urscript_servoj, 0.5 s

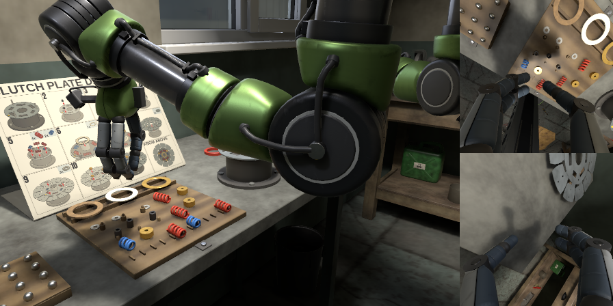R joints 33 -10 118 0 -110 0, 411 -431 103, 51 -33 -79, 66 -43 61, 60, tips 0 -39 145, 12 38 146, -12 38 146. L joints 14 -3 118 39 -101 117, 451 244 140, -1 -1 -100, 47 -88 0, 20, tips 0 19 145, 12 -18 147, -12 -18 147. Torso joints 748. Base. Camera -40 551 347, 62 -72 -32, -76 -65 -1
servoj([0.5802, -0.1750, 2.0604, 0.0032, -1.9220, -0.0057]) # right
rq_move(134) # right
set_thumb([0.000, -0.039, 0.145]) # right
set_index([0.012, 0.038, 0.146]) # right
set_middle([-0.012, 0.038, 0.146]) # right
servoj([0.2417, -0.0477, 2.0646, 0.6886, -1.7632, 2.0486]) # left
rq_move(215) # left
set_thumb([0.000, 0.019, 0.145]) # left
set_index([0.012, -0.018, 0.147]) # left
set_middle([-0.012, -0.018, 0.147]) # left
set_torso([0.748])
set_base([0.000, 0.000, 0.0000])

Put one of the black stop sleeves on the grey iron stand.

servoj([0.5889, -0.1790, 2.0648, 0.0047, -1.9213, -0.0134]) # right
rq_move(133) # right
set_thumb([0.000, -0.040, 0.145]) # right
servoj([0.2410, -0.0541, 2.0744, 0.6882, -1.7635, 2.0496]) # left
rq_move(214) # left
set_base([0.026, 0.024, -0.0371])
